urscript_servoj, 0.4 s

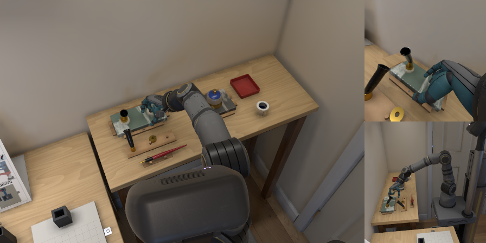R joints -34 4 -44 116 60 40 -50, 496 61 57, 1 43 -90, 99 15 8, 31, tips 12 9 104, 13 70 105, 5 37 62. Torso joints 349. Base. Camera -182 220 941, 55 -23 -80, -41 -91 -2
servoj([-0.6005, 0.0682, -0.7659, 2.0168, 1.0478, 0.7023, -0.8745])
rq_move(156)
set_thumb([0.012, 0.009, 0.104])
set_index([0.013, 0.070, 0.105])
set_middle([0.005, 0.037, 0.062])
set_torso([0.349])
set_base([0.000, 0.000, 0.0000])

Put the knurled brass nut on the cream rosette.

servoj([-0.6558, -0.1447, -0.6354, 2.1416, 0.4859, 0.5531, -0.6488])
rq_move(157)
set_index([0.012, 0.069, 0.105])
set_middle([0.005, 0.037, 0.063])
